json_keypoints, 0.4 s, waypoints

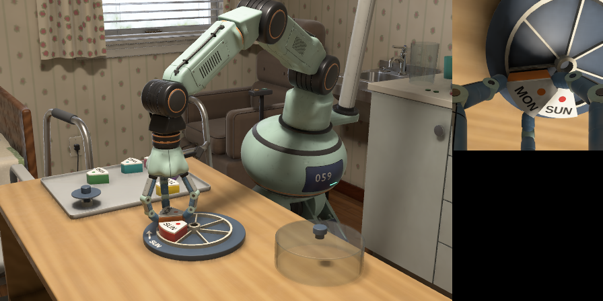R 207 -605 57, 0 -1 -100, 95 -30 0, 60, tips 0 -36 146, 36 20 146, -31 19 146. Base. Camera 1269 -1108 556, -81 50 -30, 52 85 0
{"arm": {"points": [206.6, -604.5, 176.7, 168.8, -593.1, 56.6, 245.2, -617.1, 56.9], "thumb": [0.0, -36.3, 146.2], "index": [35.9, 20.3, 146.4], "middle": [-31.4, 19.0, 146.1]}, "base": [0.0, 0.0, 0.000]}

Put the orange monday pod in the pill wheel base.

{"arm": {"points": [206.6, -604.2, 166.0, 176.0, -595.3, 45.8, 237.9, -614.7, 46.2], "thumb": [0.0, -33.1, 145.5], "index": [26.3, 14.7, 144.0], "middle": [-26.8, 19.0, 145.2]}, "base": [-0.1, 0.2, 0.000]}
